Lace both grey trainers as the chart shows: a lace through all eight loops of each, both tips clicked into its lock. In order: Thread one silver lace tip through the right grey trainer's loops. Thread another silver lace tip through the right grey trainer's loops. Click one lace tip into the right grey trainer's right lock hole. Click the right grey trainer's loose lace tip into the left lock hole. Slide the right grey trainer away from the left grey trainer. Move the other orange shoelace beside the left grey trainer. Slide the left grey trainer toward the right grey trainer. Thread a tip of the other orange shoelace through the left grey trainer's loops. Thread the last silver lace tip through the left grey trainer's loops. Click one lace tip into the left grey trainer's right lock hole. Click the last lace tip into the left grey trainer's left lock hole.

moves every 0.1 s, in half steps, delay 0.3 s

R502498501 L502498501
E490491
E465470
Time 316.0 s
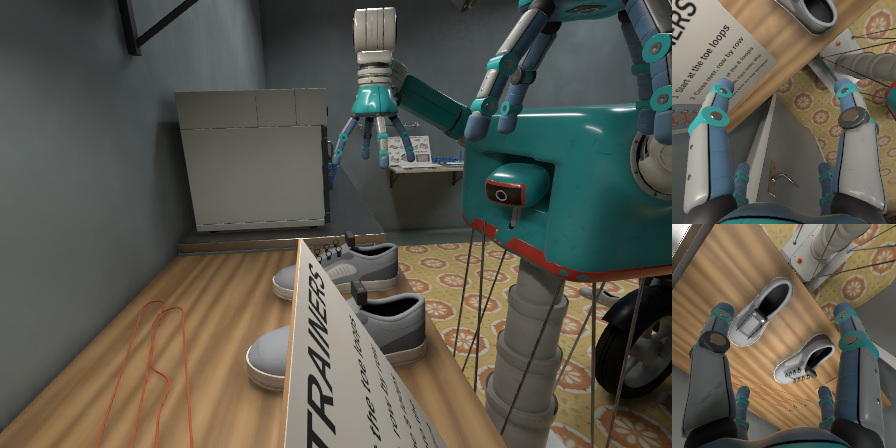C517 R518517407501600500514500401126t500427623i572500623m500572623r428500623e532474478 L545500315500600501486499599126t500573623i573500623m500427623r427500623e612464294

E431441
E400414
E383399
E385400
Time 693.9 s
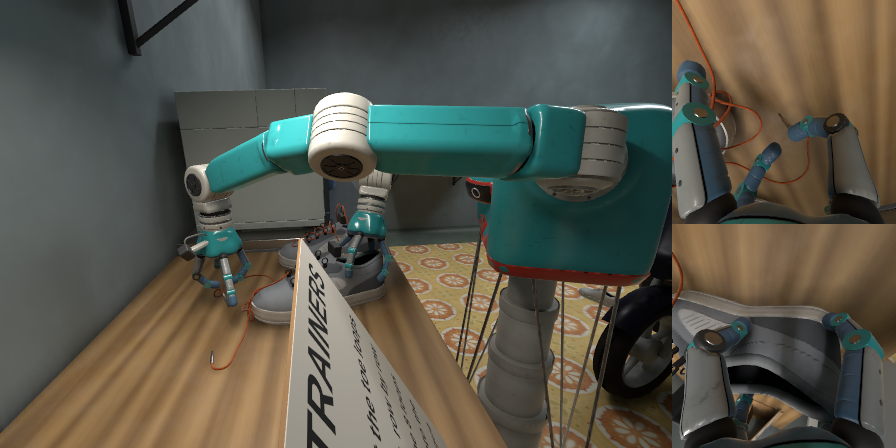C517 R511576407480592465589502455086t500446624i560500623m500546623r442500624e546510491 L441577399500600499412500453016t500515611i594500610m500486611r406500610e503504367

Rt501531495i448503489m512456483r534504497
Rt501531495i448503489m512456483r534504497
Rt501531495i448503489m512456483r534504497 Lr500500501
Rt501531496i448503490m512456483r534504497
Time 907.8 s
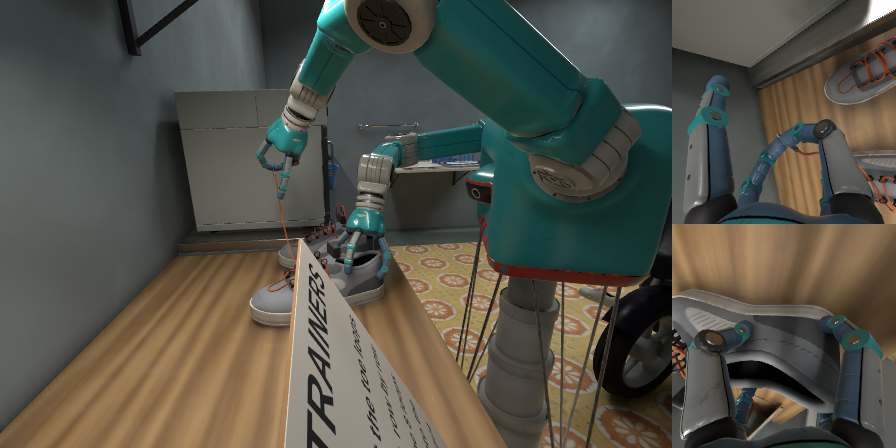C517 R510575407480591464590502457083t500450623i556500623m500547623r444500623e547520494 L463525431452578541582522553000t500505612i577500622m500494612r422500621e517468345

Rt501529494i450502486m510454484r535502496 L468558454483502481500
Rt501529494i450502486m510454484r535502496 L468556452483500481500
Rt501529494i451502487m510454484r535502496 L468556452483500481500
Rt501529494i451502487m510454484r535502496 L468556454483500483500
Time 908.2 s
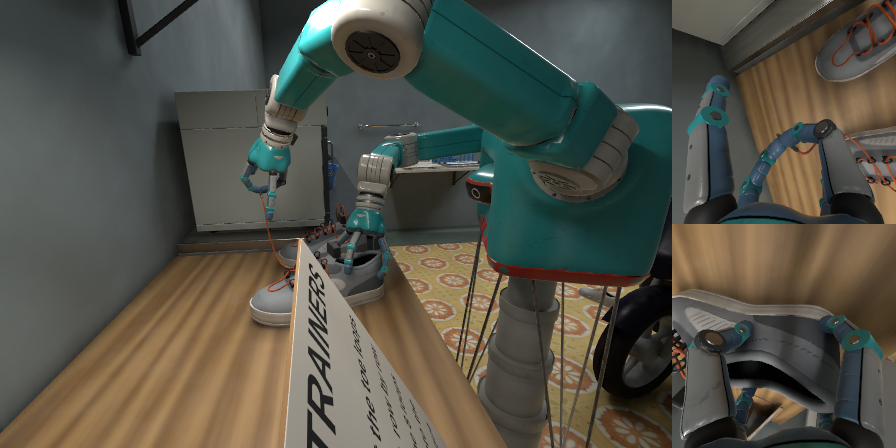C517 R510575407480591464590502457083t500450623i556500623m500547623r444500623e547520494 L456537422464588531585517550000t500505612i577500622m500494612r422500621e513476346

Rt501529494i450502486m510454484r535502496 L470558453483500483500
Rt501529494i450502486m510454484r535502496 L474558454483500481500
Rt501529494i450502486m510454484r535502496 L475560453483500481500
Rt501529494i451502487m510454484r535502496 L476560453483500481500
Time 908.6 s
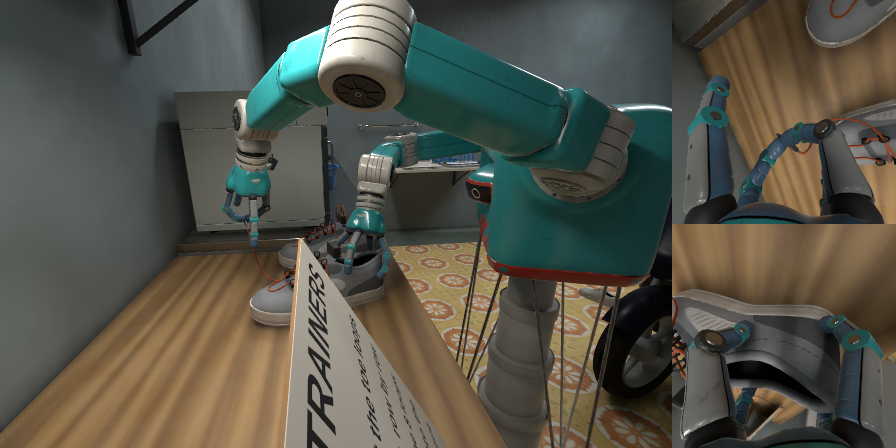C517 R510575407480591464590502457083t500450623i556500623m500547623r444500623e547520494 L450548413475594521587512549000t500505612i577500622m500494612r422500621e509483348

Rt501529494i450502486m510454484r535502496 L478562454482500481500
Rt501529494i450502486m510454484r535502496 L481564459483500483500
Rt501529494i450502486m510454484r535502496 L486572467488502487500
Rt501529494i450502486m510454484r536502496 L493574478493500491500
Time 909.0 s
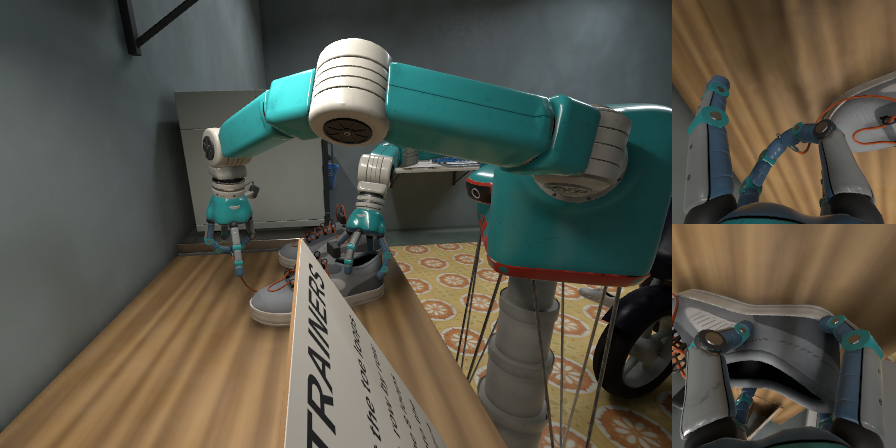C517 R510575407480591464590502457083t500450623i556500623m500547623r444500623e547520494 L444562403489599509588505547000t500505611i577500622m500494612r422500621e505493354

Rt501529494i451502486m510454484r536502496 L497568490
Rt501529494i451502487m510454484r535502496 L499554497
Rt501529494i450502486m510454484r535502496 L500534500
Rt501529494i450502486m510454484r535502496 L502516501t500495496m500509493
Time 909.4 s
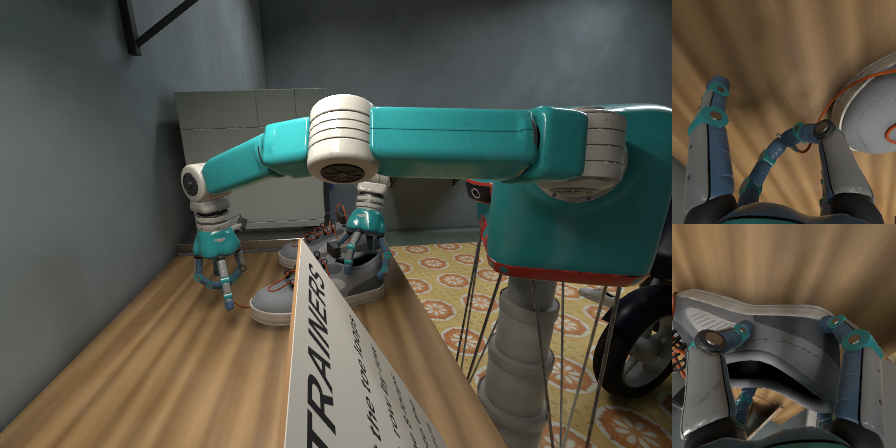C517 R510575407480591464590502457083t500450623i556500623m500547623r444500623e547520494 L441580395501600500588499547000t500505611i577500622m500494612r422500621e503509363

Rt501529494i451502487m510454484r536502496 L502506501t500499499m500502499
Rt501529494i451502486m510454484r536502496 L503502499500502500500t500501500m500499500
Rt501529494i450502486m510454484r536502496 Lt500503500m500497500
Rt501529494i450502486m510454484r535502496 Lt500504500m500496500
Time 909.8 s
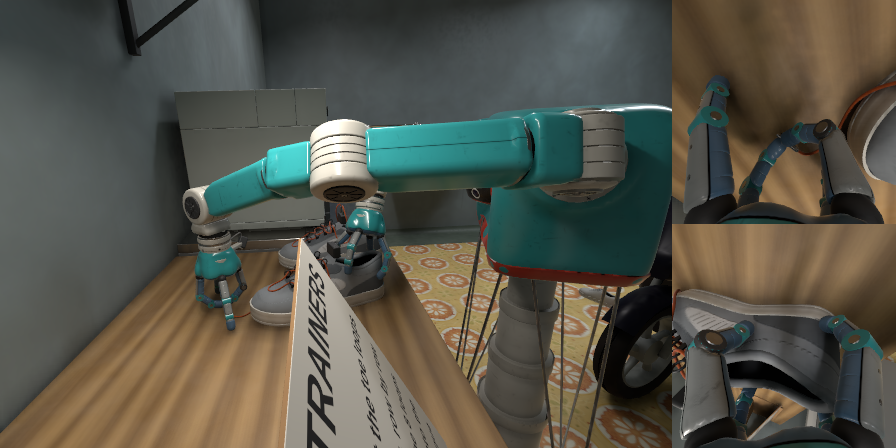C517 R510575407480591464590502457083t500450623i556500623m500547623r444500623e547520494 L441586395500600500588500547000t500505611i577500622m500494612r422500621e503513364

Rt501529494i451502487m510454484r536502496 Lt500506500i503500498m500493500r497500498
Rt501529494i451502487m510454484r536502496 Lt500506500i505500497m500493500r492500495
Rt501529494i451502487m510454484r536502496 Li513500492m500495499r484500489
Rt501529494i451502486m510454484r536502496 Lm500498499r487500491
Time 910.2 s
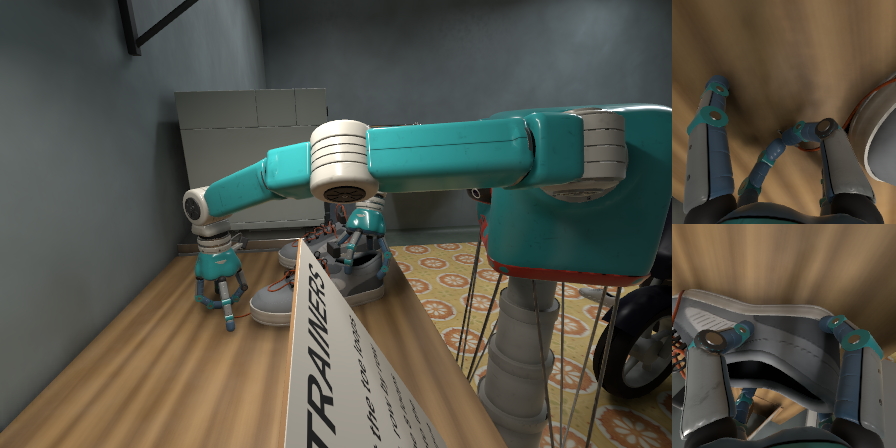C517 R510575407480591464590502457083t500450623i556500623m500547623r444500623e547520494 L441586395500600500589500546002t500508612i577500621m500492612r421500621e503513364

Rt501529494i450502486m510454484r536502496 Li517500487r491500493
Rt501529494i451502486m510454484r536502496 L505498493i510500492
Rt501529494i451502487m510454484r536502496 L512504479i505500496e500484477
Rt501529494i450502486m510454484r536502496 L517508472r498500498
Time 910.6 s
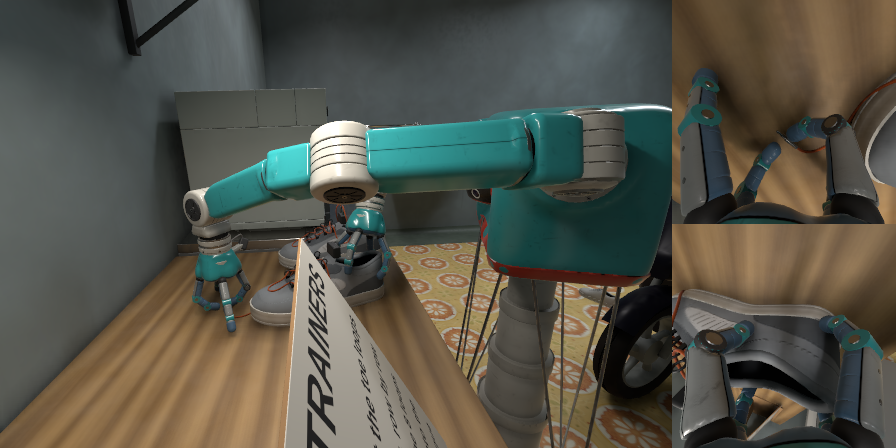C517 R510575407480591464590502457083t500450623i556500623m500547623r444500623e547520494 L441587395500600500589500546014t500513612i587500615m500486611r408500612e503513364

Rt501529494i450502486m510454484r536502496 L511508483r499500499
Rt501529494i452502487m510454484r536502496 L504506495
Rt501529494i451502487m510454484r536502496 Lt500501500
Rt501529494i450502486m510454484r536502496
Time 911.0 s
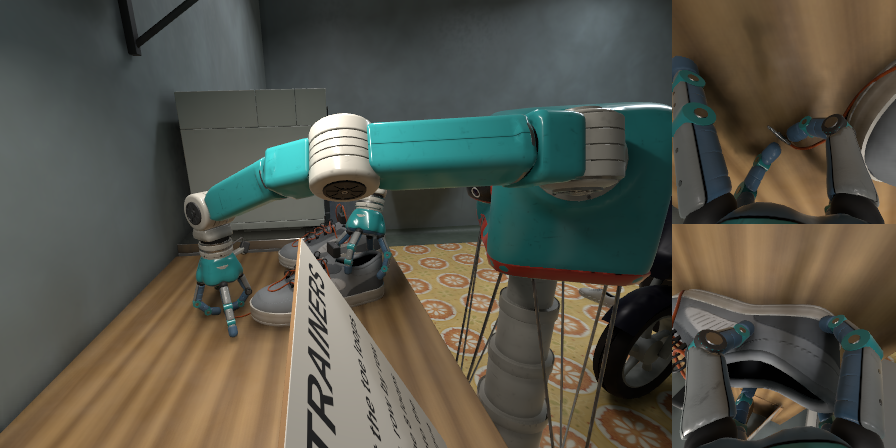C517 R510575407480591464590502457083t500450623i556500623m500547623r444500623e547520494 L443588392500600500589500546014t500514611i597500608m500486611r405500609e503510360

Rt501529494i450502486m510454484r536502496 L503502499
Rt501529494i451502487m510454484r536502496 L503502499t500501501
Rt501529494i451502487m510454484r536502496
Rt501529494i451502487m510454484r536502496 Lt500496501m500504501
Rt501529494i450502486m510454484r536502496
Rt501529494i450502486m510454484r536502496 Lt500496501m500504501
Rt501529494i451502487m510454484r536502496 Lt500496501m500505501
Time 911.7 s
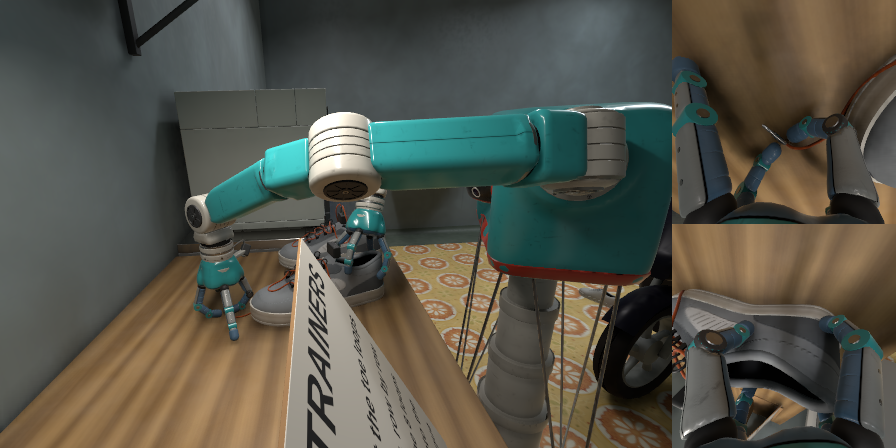C517 R510575407480591464590502457083t500450623i556500623m500547623r444500623e547520494 L443589391500600500589500546014t500513610i596500608m500486610r404500609e503511359

Rt501529494i451502487m510454484r536502496 Lt500496501
Rt501529494i451502487m510454484r536502496 Lt500496500m500505500
Rt501529494i450502486m510454484r536502496 Lt500497497i499500501m500505496r501500501
Rt501529494i450502486m510454484r536502496 Lt500496497i498500502m500507496r503500502
